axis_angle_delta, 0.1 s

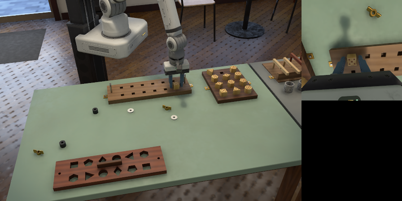R 481 -197 823, 0 0 -100, -84 -54 0, 40. Base. Camera 863 -1296 1642, -34 71 -62, 92 40 -4

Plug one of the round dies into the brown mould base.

position: 0.8 0.6 3.5; rotation: 0.06 1.00 -0.02 0.1
base: 0.0 0.0 0.0
